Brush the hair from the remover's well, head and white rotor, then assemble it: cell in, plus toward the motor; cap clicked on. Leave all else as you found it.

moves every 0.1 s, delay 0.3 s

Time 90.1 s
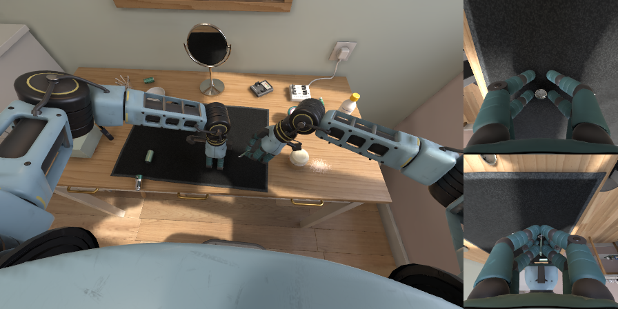C561 R523630324452588506489501401000t519493631i519506630m481508631r481492631e609573270 L486650328493600500510500600025t519521631i519480632m481478631r481522631e424561306 E506560

R512493498 L500489500
L506486499500500497500
L514487498500500493500
L526491496499500487500
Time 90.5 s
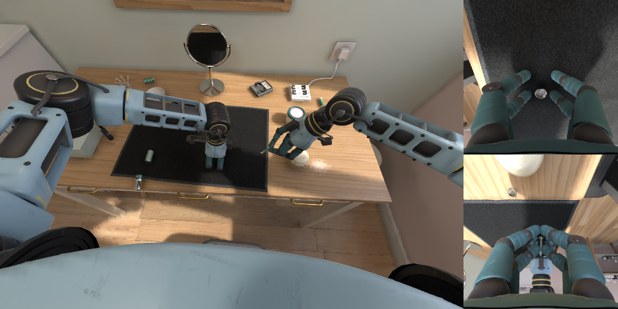C561 R535623323453588505490500401000t519493631i519506630m481508631r481492631e614569265 L486649328493600500510500600030t519523632i519477631m481477631r481523631e424561307 E506560

L537495495498500482500
L544499495498500478500
L544500495498499478500
L531500496499499484500
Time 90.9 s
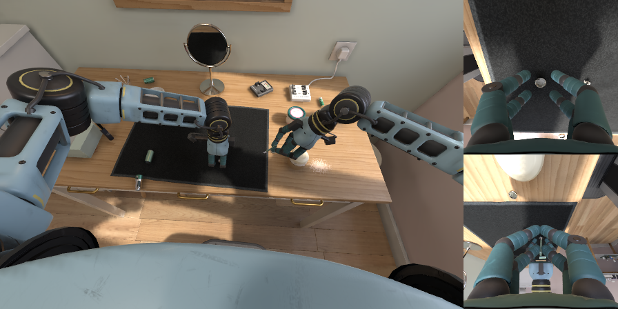C561 R537623323453588504490500400000t519493631i519506630m481508631r481492631e615568264 L490645327500600500510500600030t519523632i519477631m481476631r481523631e423560306 E506560

L516500497499500491500
L506499499500500496500
hold
hold
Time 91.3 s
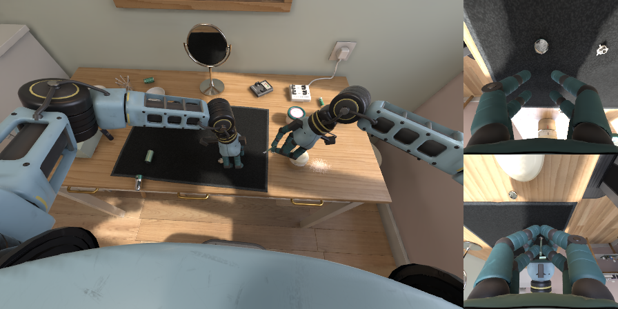C561 R537623323453588504490500400000t519493631i519506630m481508631r481492631e615568264 L505645326523597498509500600030t519523632i519477631m481476631r481523631e424565306 E506560

L499500499
hold
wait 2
L497499500501508501500t500498500i500502500r500499500e502494502
L493498502503517503500t500499500i500501500m500501500
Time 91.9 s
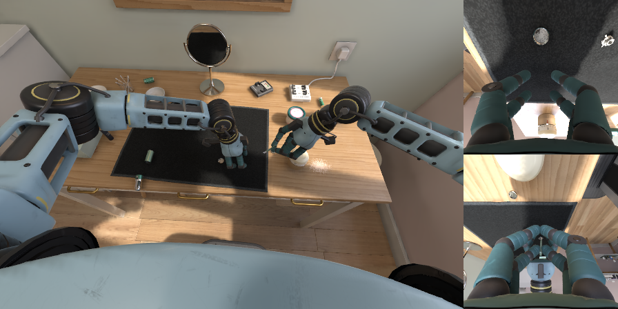C561 R537623323453588504490500400000t519493631i519506630m481508631r481492631e615568264 L506645326525597498509500600030t519523632i519477631m481476631r481523631e424565306 E506560

L489497504505529505500
R498500499 L485496505507538506500
R488503500 L483495505508544507500m500501500
R474508502 L483495505509547508500
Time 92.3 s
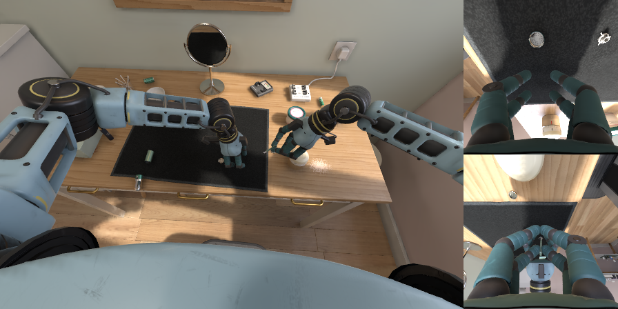C561 R537623323453588504490500400000t519493631i519506630m481508631r481492631e615568265 L505645326523597497520498598028t519522632i519478631m481477631r481522631e424564306 E506560

R456515504 L483495506509547508500
R443520505 L482496506508547508500
R443520505 L481496506508547508500
R452516503 L482496505508547508500
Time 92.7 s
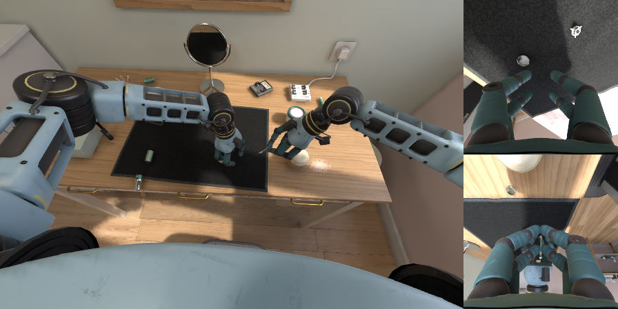C561 R532624323453588504490500400000t519493631i519506630m481508631r481492631e613569267 L500644328513599497565494575028t519522632i519478631m481478631r481522631e425561307 E506560

R470509501 L483497504508545508500
L486499504507540507500
L490503502505527505500
L495506501503514502500
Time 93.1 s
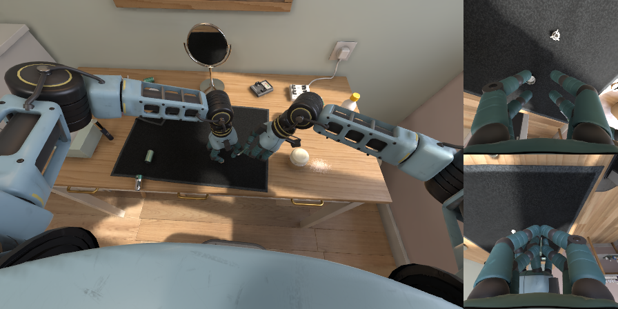C561 R515631325453588504490499400000t519493631i519506630m481508631r481492631e602575276 L494642330504600502595496530028t519522632i519478631m481478631r481522631e425558307 E506560

L498505500
hold
hold
hold
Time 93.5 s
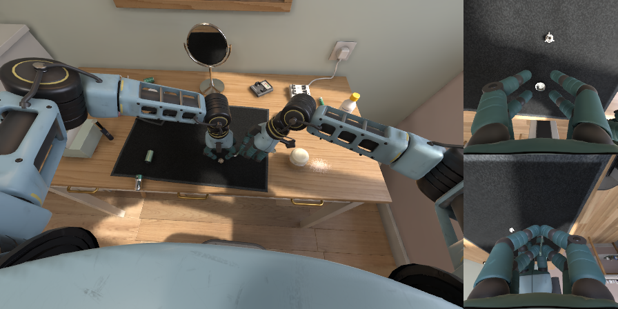C561 R512631325453588504490500400000t519493631i519506630m481508631r481492631e600576278 L490644332500600507600500500028t519522632i519478631m481478631r481522631e424556307 E506560

L500501499
L500507499
L500512498500501500500
L500514498
L500512498
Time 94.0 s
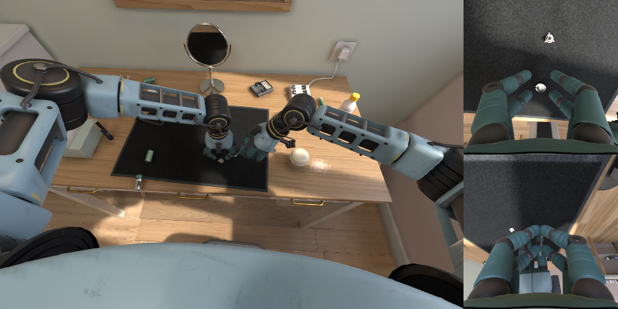C561 R512631325453588504490500400000t519493631i519506630m481508631r481492631e600576277 L490644332500600507600500500028t519522632i519478631m481478631r481522631e424557307 E506560

L500508499
L500506499
hold
hold
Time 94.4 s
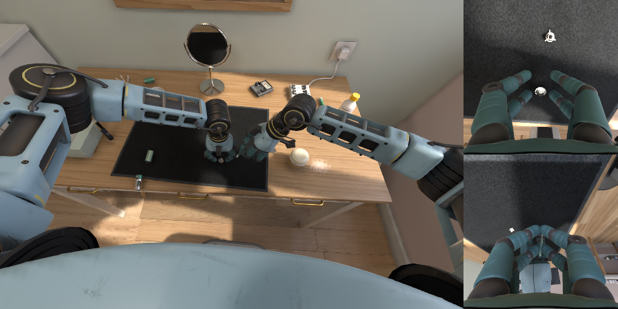C561 R513631325453588504490500400000t519493631i519506630m481508631r481492631e600576277 L490649332500600507600500499028t519522632i519478631m481478631r481522631e425559307 E506560

hold
hold
L499499499
Lt500494500i500505500m500504501r500495500
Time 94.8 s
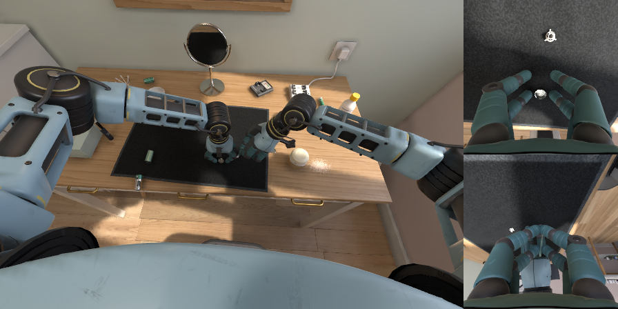C561 R512631325453588504490500400000t519493631i519506630m481508631r481492631e600576277 L490650332500600507600500499028t519522632i519478631m481478631r481522631e426560307 E506560

L499499500
Lt500494500i500505500m500505500r500495500
Lt500494500i500505500m500506500r500495500
Lt500494500i500505500m500506500r500495500
Lt500494500i500505500m500501500r500500499
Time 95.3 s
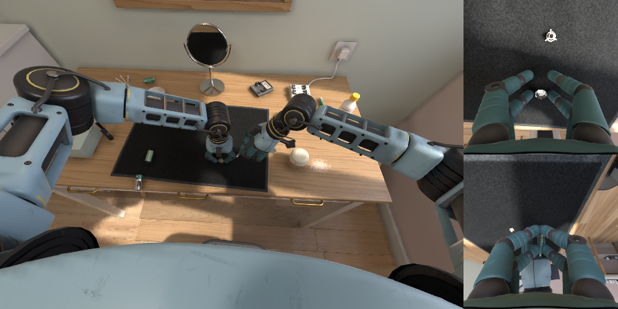C561 R512631325453588504490500400000t519493631i519506630m481508631r481492631e600576277 L490650332500600507600500499018t519516632i519482631m481481632r481518631e425560307 E506560

Lt500494500i500505500m500500499r500500499
Lt500494500i500505500
Lt500494499i500505500
Lt500494499i500505499r500500501
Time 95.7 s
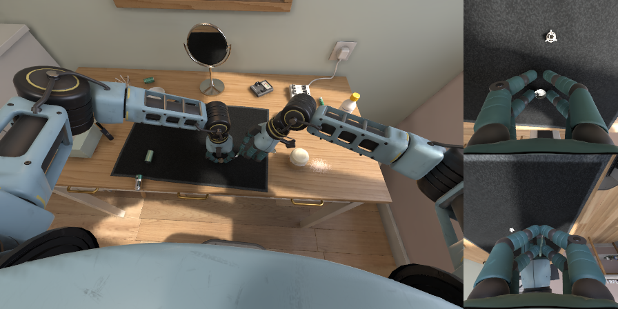C561 R512631325453588504490500400000t519493631i519506630m481508631r481492631e600576277 L490650332500600507600500499006t519510632i519487631m481482632r481517631e425560307 E506560

Lt500495500i500506500r500500501
Lr500501500
Lt500496499i500507499r500500499
Li500509499
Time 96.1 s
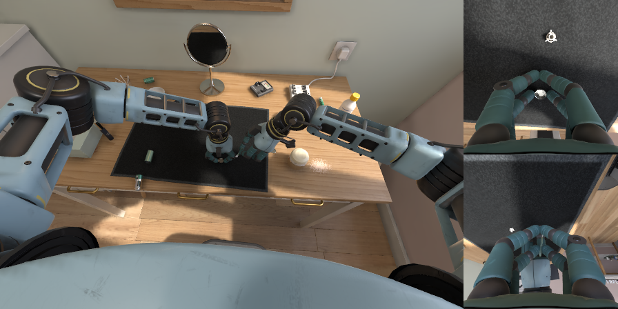C561 R512631325453588504490500400000t519493631i519506630m481508631r481492631e600576277 L490650332500600507600500499000t519504632i519491632m481482631r481518632e425560307 E506560

Lt500493497i500509496m500506498r500493498
Li500510495r500492498
Li500509495r500493499
hold
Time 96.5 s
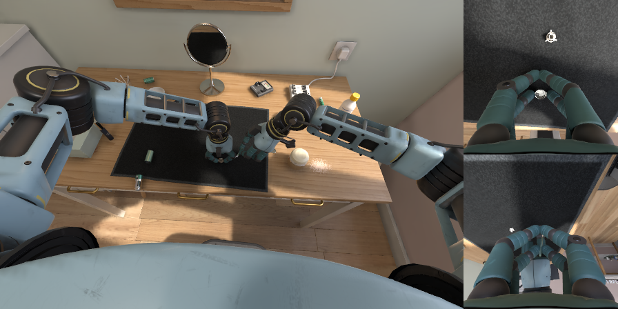C561 R512631325453588504490500400000t519493631i519506630m481508631r481492631e600576277 L490650332500600507600500499000t519504633i519492634m481483631r481517631e425560307 E506560

hold
L500498499
L499498499501497500500
L497498498501483500500e502497501
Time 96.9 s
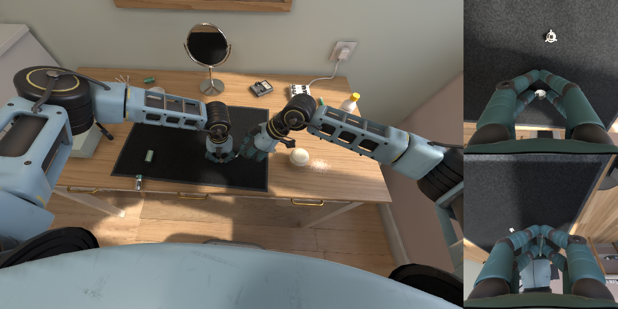C561 R512631325453588504490500400000t519493631i519506630m481508631r481492631e600576277 L490650332500600507600500499000t519503632i519492633m481483631r481516631e425560307 E506560

L495498498500468500500t500493497i500510496m500506499r500494498
L493499497500456500500t500492496i500511495m500507498r500493497
L492499497500451500500
L493500496500449501500
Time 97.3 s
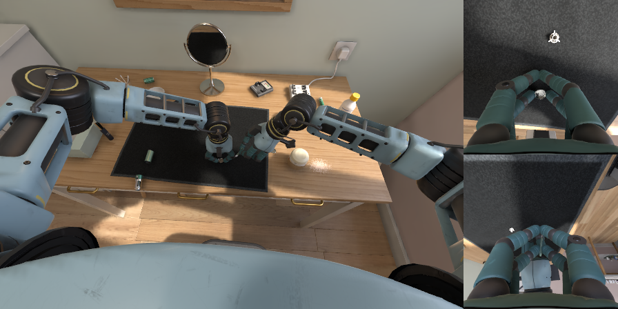C561 R512631325453588504490500400000t519493631i519506630m481508631r481492631e600576277 L490649332499600507600500509000t519503632i519492633m481483631r481516631e425559307 E506560

L494499495500449501500
L495500494500449500500t500494497i500509496m500505498r500495498
R499501499 L495499493500449500500t500495497
R495504500 L496500492500449500500
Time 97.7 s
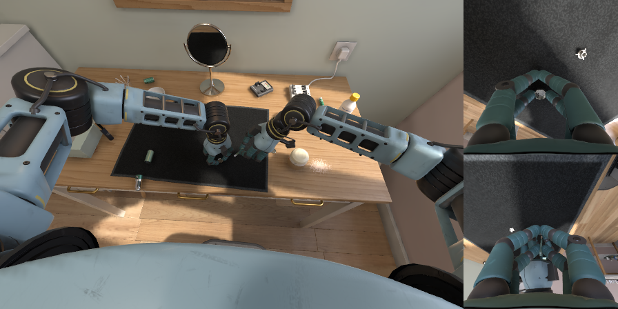C561 R512631325453588504490500400000t519493631i519506630m481508631r481492631e600576277 L487649331495600505575501566000t519503632i519491633m481483631r481516631e424561307 E506560

R489509500 L497500492500452500500i500508496
R482516500 L498500494500466500500t500495498r500495499
R477521500 L499501496500481500500
R478521499 Lt500496498i500507497
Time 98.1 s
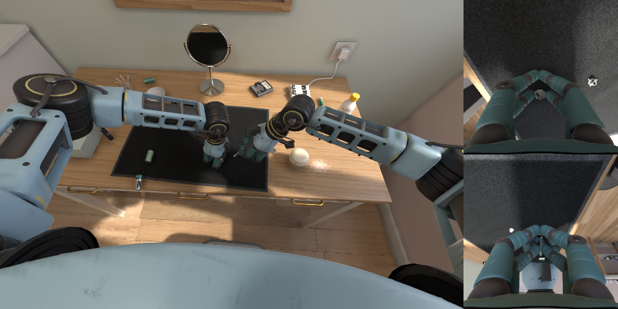C561 R512632325453588504490500400000t519493631i519506630m481508631r481492631e599577278 L486649329493600502532500595000t519503632i519491632m481483631r481516631e423562306 E506560

R482517499 L500501499
R488510499 Li500508497
R494504499 Lt500494497i500510496m500507498r500493498
hold
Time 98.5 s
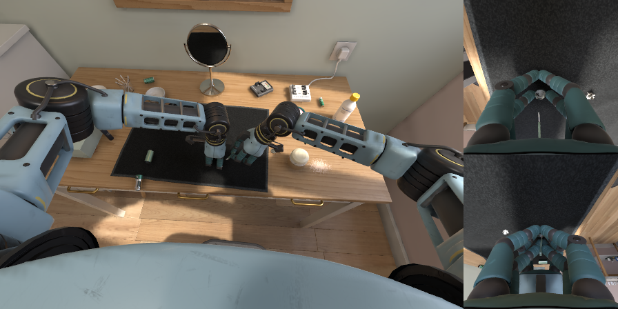C561 R505639325453588504490499400000t519493631i519506630m481508631r481492631e594580280 L486650328493600500509500600000t519503632i519491632m481483631r481516631e423564306 E506560

Lt500493497
hold
hold
R500501499501500506500 Li500511496
R499504499501500511500e509505491
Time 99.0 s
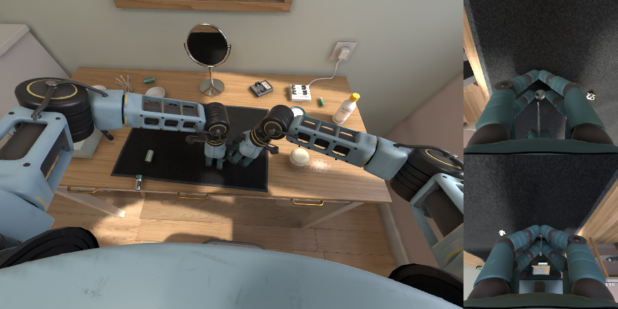C561 R503641325453588504490500400000t519493631i519506630m481508631r481492631e591581281 L485650328493600500510500600000t519503631i519491632m481483631r481516631e423564306 E506560

R498507499501501511500 L500499499e504497502
R497508499 Lt500493497
R497509499
R498509498
R501508498
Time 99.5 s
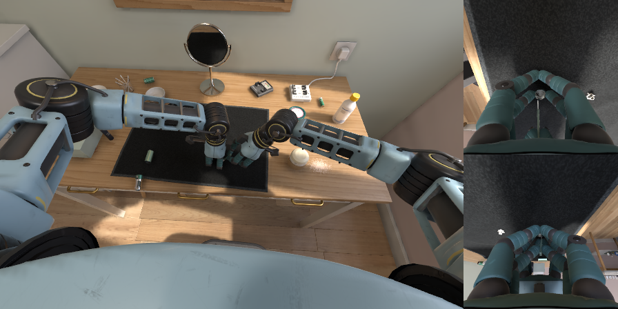C561 R502642325445584505490500400000t519493631i519506630m481508631r481492631e594583279 L486650328493600500510500600000t519503632i519491632m481483631r481516631e423563306 E506560

R503506498501500500500
R501504498
R497502499
R494501499
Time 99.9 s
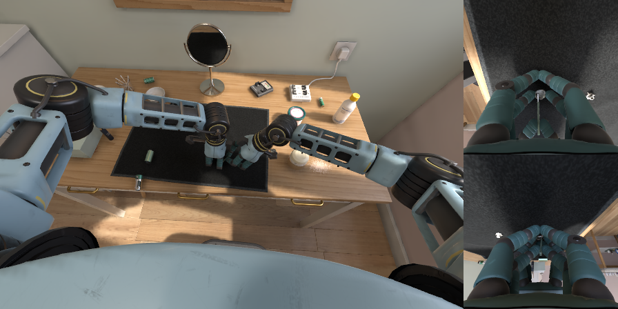C561 R501645325444582505490499401000t519493631i519506630m481508631r481492631e593584278 L486650328493600500510500600000t519503632i519491632m481483631r481516631e423563306 E506560

R494500500
R497499499
R502499499
R505500498
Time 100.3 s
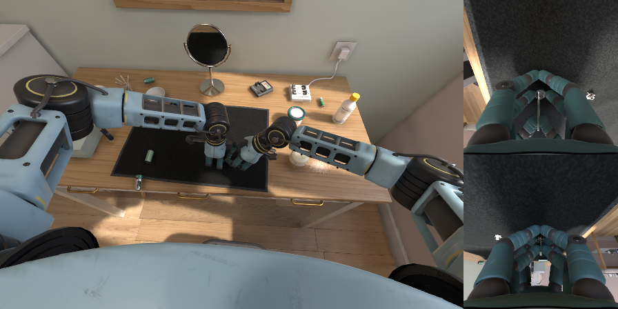C561 R501646325444582506490500401000t519493631i519506630m481508631r481492631e593585278 L485650328493600500510500600000t519503632i519491632m481483631r481516631e423563306 E506560

R506500498
R502500499
R498499500
R495499500
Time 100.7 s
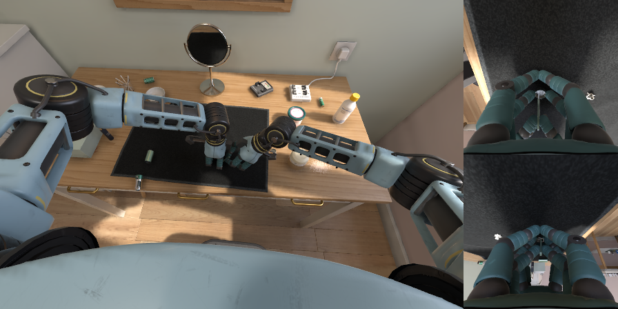C561 R501646325444582506490500401000t519493631i519506630m481508631r481492631e593585277 L486650328493600500510500600000t519503632i519491632m481483631r481516631e423563306 E506560

R494499500
R497500499
R502500498
R505500498
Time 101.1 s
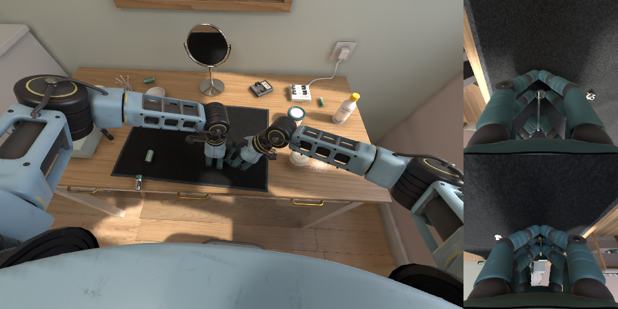C561 R501646325444582506490500401000t519493631i519506630m481508631r481492631e593585278 L485650328493600500510500600000t519503632i519491632m481483631r481516631e423563306 E506560

R506500498
R502500499
R498499500
R495499500
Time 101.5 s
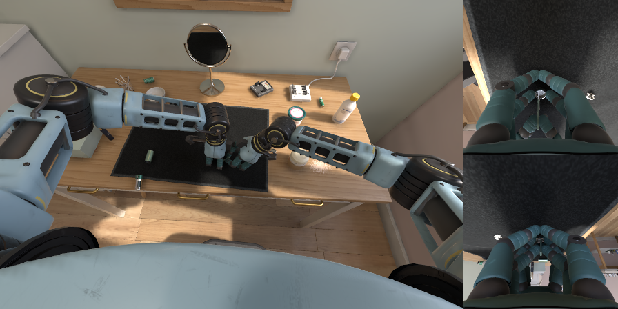C561 R501646325444582506490500401000t519493631i519506630m481508631r481492631e593585278 L486650328493600500510500600000t519503632i519491632m481483631r481516631e423563306 E506560

R494499500
R497500499
R502500499
R505500498
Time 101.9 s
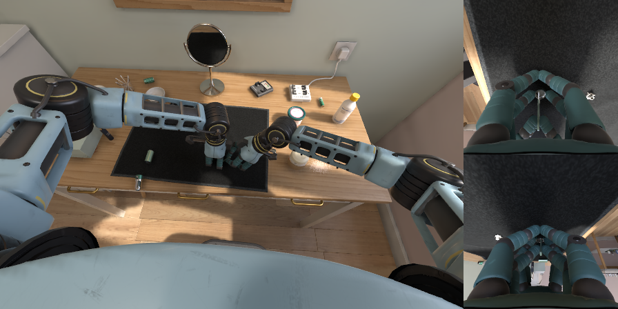C561 R501646325444582506490500401000t519493631i519506630m481508631r481492631e592585278 L485650328493600500510500600000t519503632i519491632m481483631r481516631e423563306 E506560

R506500498
R502499499
R498499499
R495499500
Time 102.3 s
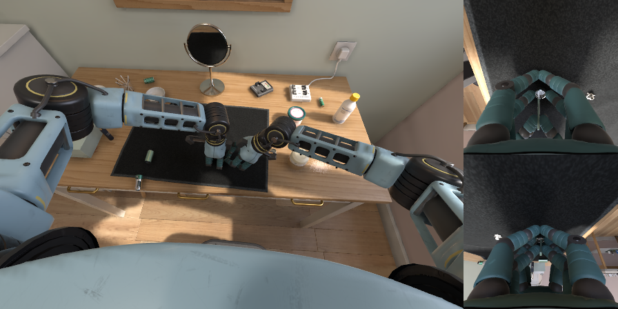C561 R501646325444582506490500401000t519493631i519506630m481508631r481492631e593585278 L486650328493600500510500600000t519503632i519491632m481483631r481516631e423563306 E506560

R494500500
R497500499
R502500499
R505500499
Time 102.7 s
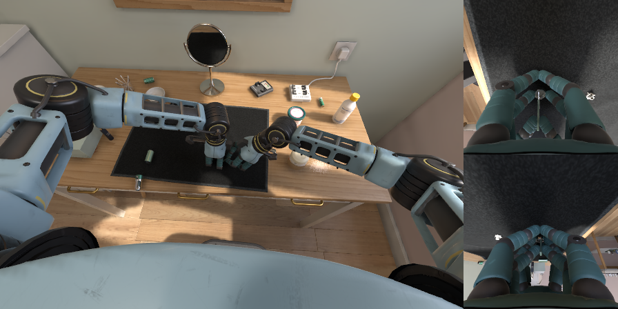C561 R501646325444582506490500401000t519493631i519506630m481508631r481492631e593585278 L485650328493600500510500600000t519503632i519491632m481483631r481516631e423563306 E506560

R506499501
R503499501
R499499501
R495500500
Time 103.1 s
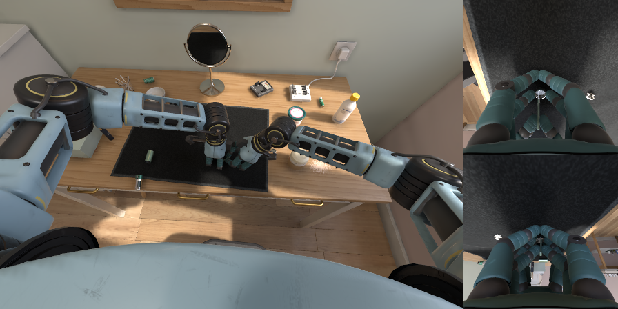C561 R501646325444582506490500401000t519493631i519506630m481508631r481492631e593585278 L486650328493600500510500600000t519503632i519491632m481483631r481516631e423563306 E506560

R494500500
R497499499
R502499499
R505499498
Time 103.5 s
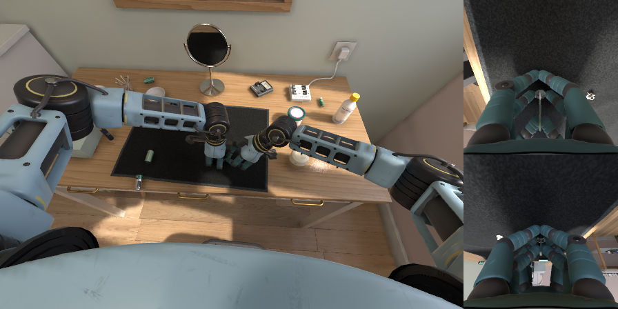C561 R501646326444582506490500401000t519493631i519506630m481508631r481492631e592585278 L485650328493600500510500600000t519503632i519491632m481483631r481516631e423563306 E506560

R506500498
R502500499
R498499499
R495499500
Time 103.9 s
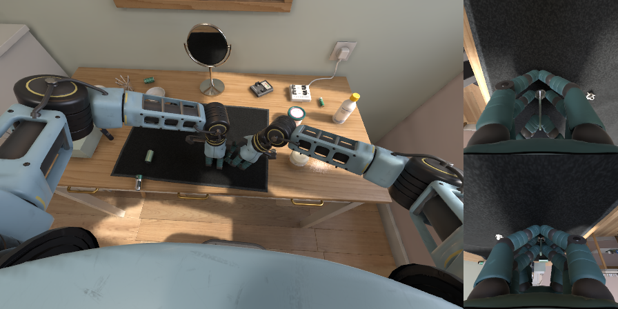C561 R501646326444582506490500401000t519493631i519506630m481508631r481492631e593585278 L486650328493600500510500600000t519503632i519491632m481483631r481516631e423563306 E506560

R494499500
R497500499
R502500499
R505500498
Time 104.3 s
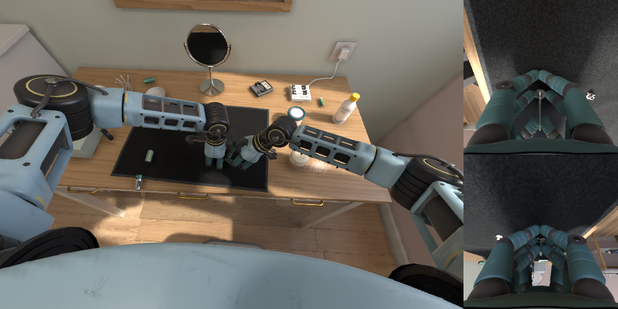C561 R501646326444582506490500401000t519493631i519506630m481508631r481492631e592585278 L485650328493600500510500600000t519503632i519491632m481483631r481516631e423563306 E506560

R506500498
R502499499
R498499499
R495499500
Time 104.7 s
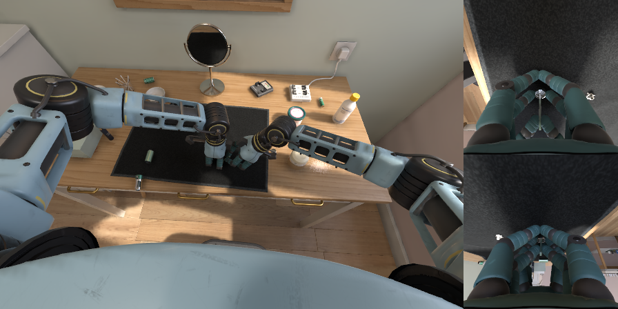C561 R502646326444582506490500401000t519493631i519506630m481508631r481492631e593585277 L486650328493600500510500600000t519503632i519491632m481483631r481516631e423563306 E506560

R494500500
R497500499
R501499499
R503497499
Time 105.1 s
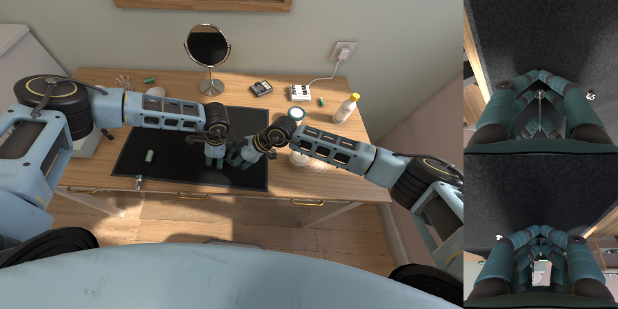C561 R501646326444582506490500401000t519493631i519506630m481508631r481492631e592585278 L485650328493600500510500600000t519503632i519491632m481483631r481516631e423563306 E506560

R502495499
R501492499
R501490500
R505487500
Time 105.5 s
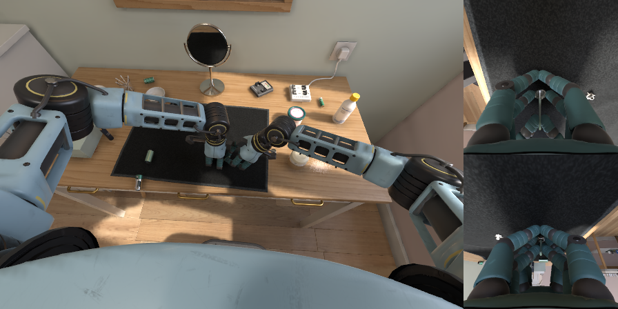C561 R501646326444582506490500401000t519493631i519506630m481508631r481492631e592585278 L486650328493600500510500600000t519503632i519491632m481483631r481516631e423563306 E506560

R509486501
R508489500
hold
hold
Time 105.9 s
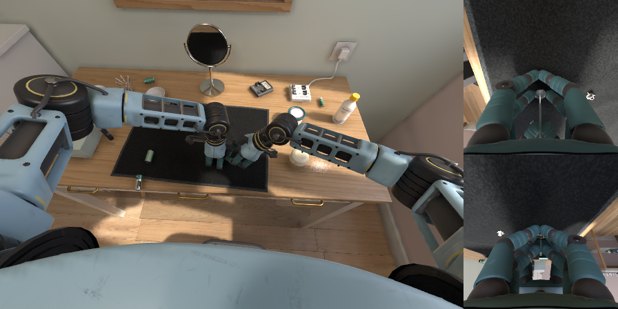C561 R502643326444582506489500401000t519493631i519506630m481508631r481492631e593584278 L485650328493600500510500600000t519503632i519491632m481483631r481516631e423563306 E506560

R500499499
hold
hold
R512489498 Lt500495498i500509496m500506498r500494498
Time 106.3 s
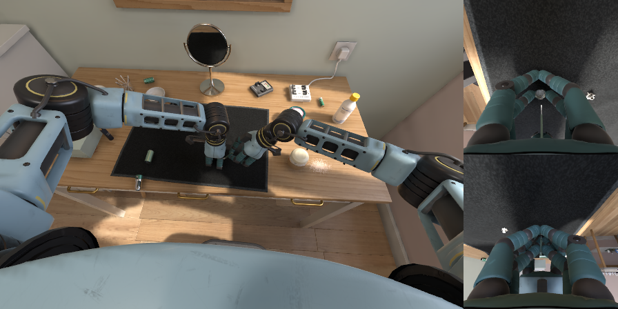C561 R504640326444582506490500401000t519493631i519506630m481508631r481492631e595583277 L485650328493600500510500600000t519503632i519491632m481483631r481516631e423563306 E506560

R523478496 Lt500505499i500500498m500501499r500499499
R532470495 L500499499t500515500i500490499m500497500r500504500
R533470494 Lt500518499i500487499m500495500r500506500
R524478496 Lm500495500r500506500
R513488497499499500500 Lm500497500r500504500
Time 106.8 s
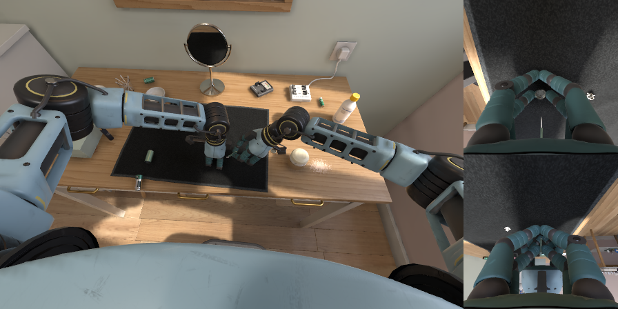C561 R510635325444582506489500401000t519493631i519506630m481508631r481492631e601580275 L486650327493600500510500600003t519509631i519490631m481482631r481517631e424563306 E506560

Lt500502500i500497500r500501500
R500499499 L499499500
L499495499
L500489499
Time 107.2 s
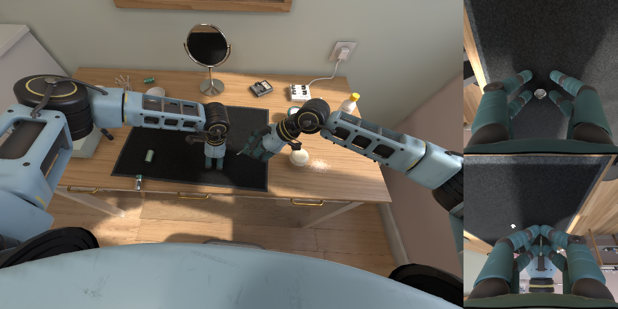C561 R516630325444582506490500401000t519493631i519506630m481508631r481492631e605577272 L485650328493600500510500600027t519522631i519479631m481478631r481522631e423563306 E506560

L500482499
L501478501500501500500
L502477510500504500500
L503479521500508500500
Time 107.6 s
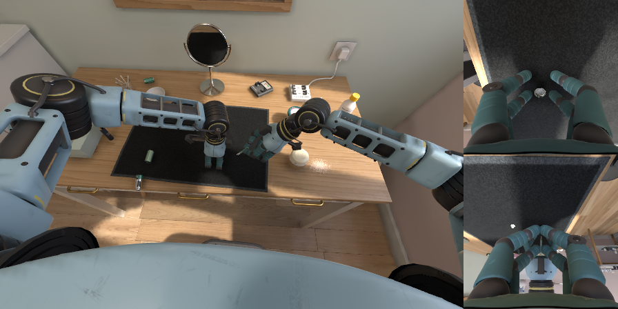C561 R516630325444582505490500400000t519493631i519506630m481508631r481492631e605577272 L485648328493600500510500600027t519522631i519478631m481478631r481522631e423562306 E506560

L506485534500512500500
L507492542500515500500
L508496547500516500500
L508499546501516500500
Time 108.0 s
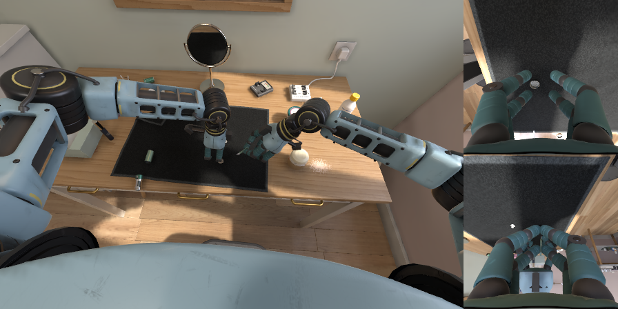C561 R516630325444582505490500400000t519493631i519506630m481508631r481492631e605577273 L486641332493600501515500599027t519522631i519478631m481478631r481522631e423559306 E506560

L506506534501512500500
L503513520501508500500
L501513508
hold
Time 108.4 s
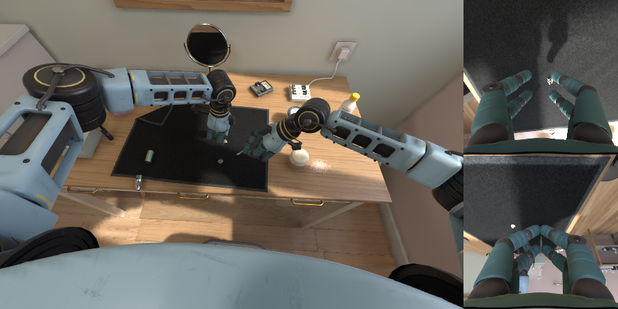C561 R516630325444582505490500400000t519493631i519506630m481508631r481492631e605577272 L489639347493600501533501595027t519522631i519478631m481478631r481522631e430559308 E506560

hold
hold
hold
L500506500501505499500t500498499i500503499m500503499r500497499
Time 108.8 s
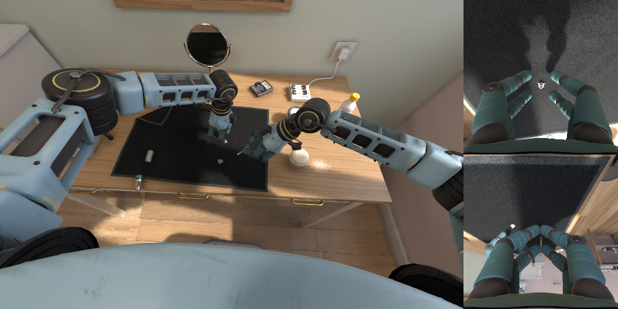C561 R516630324444582505490500400000t519493631i519506630m481508631r481492631e605577272 L489643351493600502537501593027t519522631i519478631m481478631r481522631e434562308 E506560

L500512501501509499500t500496499i500507498m500507498r500493498
L499516501501509499500t500499500i500502500m500502500r500498500
L499515501t500497500i500505499m500505499r500495499
L499512500t500500501i500500501m500499500r500500501
L500508499t500497499i500505499m500504499r500495499
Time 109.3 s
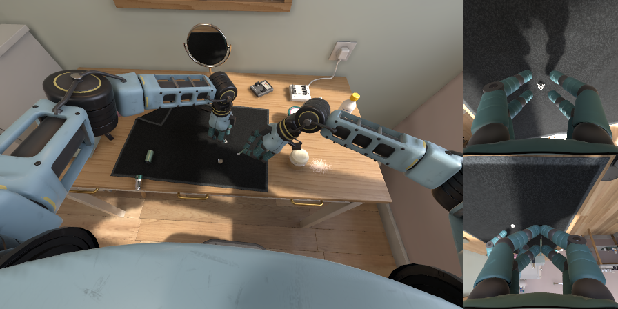C561 R516630325444582505490500400000t519493631i519506630m481508631r481492631e605577272 L490645351494600503541500591023t519520630i519481630m481480630r481519630e435562308 E506560

Lt500500501i500497501m500498502r500502501
Li500497501
Lt500501501m500498501
Lm500499500
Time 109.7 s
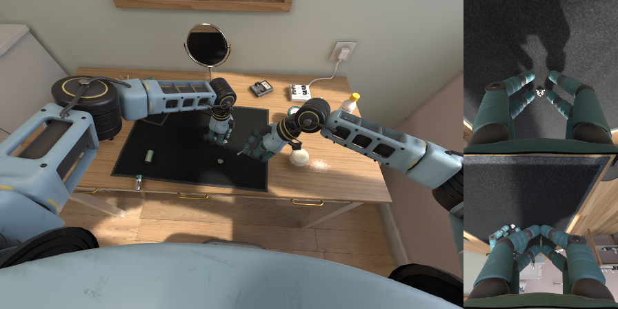C561 R516630325444582505490500400000t519493631i519506630m481508631r481492631e605577272 L489650352494600504545500589018t519519631i519484630m481483630r481516630e436565308 E506560

hold
Lr500501500
hold
L499500499
Lt500494500i500505500m500505500r500495500
L499500498
Lt500494500i500506500r500495500
Lt500494500i500506500m500505500r500495500
